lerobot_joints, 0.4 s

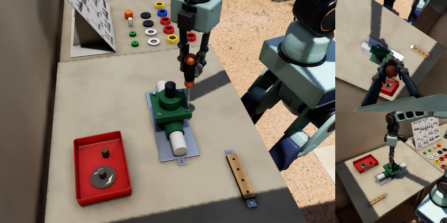R joints 4 8 7 110 -1 63 150, 437 14 261, 0 0 -100, -54 84 0, 28. Torso joints 346. Base. Camera 726 516 717, -27 -62 -74, -92 40 1
{"j1.pos": 4.1, "j2.pos": 7.9, "j3.pos": 6.6, "j4.pos": 109.8, "j5.pos": -1.0, "j6.pos": 62.6, "j7.pos": 150.1, "grip.pos": 21, "t1.pos": 346.3, "forward.pos": 0.0, "left.pos": 0.0, "turn_left.pos": 0.0}

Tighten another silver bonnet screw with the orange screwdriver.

{"j1.pos": 4.4, "j2.pos": 7.4, "j3.pos": 7.1, "j4.pos": 109.5, "j5.pos": -1.5, "j6.pos": 63.7, "j7.pos": 144.1, "grip.pos": 0, "t1.pos": 346.2, "forward.pos": 0.0, "left.pos": 0.0, "turn_left.pos": 0.0}
